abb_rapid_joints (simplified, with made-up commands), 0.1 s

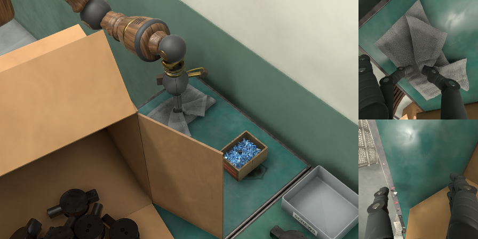R joints 45 21 53 15 -100 -103, 661 -452 819, 0 0 -100, 0 100 0, 126, tips 0 -75 145, 23 74 147, 0 74 147, -23 74 147. L joints 23 22 84 21 -107 142, 563 393 780, 0 0 -100, 82 -58 0, 18, tips 0 18 145, 23 -98 133, 0 -18 146, -23 -98 133. Torso joints 726. Camera 1477 -308 2166, -49 38 -79, 66 75 -6
T_ROB_R: MoveAbsJ [45.4,21.4,52.5,15.0,-99.6,-103.0], v10, fine, tool0;
T_ROB_R: g_MoveTo 126.1;
T_ROB_R: Set_thumb [0.0,-75.3,145.1];
T_ROB_R: Set_index [23.0,73.6,146.7];
T_ROB_R: Set_middle [0.0,73.6,146.7];
T_ROB_R: Set_ring [-23.0,73.6,146.7];
T_ROB_L: MoveAbsJ [22.7,21.6,83.6,21.0,-106.7,142.5], v10, fine, tool0;
T_ROB_L: g_MoveTo 18.2;
T_ROB_L: Set_thumb [0.0,18.3,144.5];
T_ROB_L: Set_index [23.0,-98.2,133.1];
T_ROB_L: Set_middle [0.0,-17.6,146.3];
T_ROB_L: Set_ring [-23.0,-98.2,133.1];
Set_torso [725.6];

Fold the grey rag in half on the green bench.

T_ROB_L: MoveAbsJ [22.8,21.5,83.6,21.0,-106.7,142.4], v10, fine, tool0;
T_ROB_L: g_MoveTo 27.6;
T_ROB_L: Set_thumb [0.0,24.9,145.3];
T_ROB_L: Set_index [23.0,-102.8,129.0];
T_ROB_L: Set_middle [0.0,-20.3,146.9];
T_ROB_L: Set_ring [-23.0,-102.8,129.0];
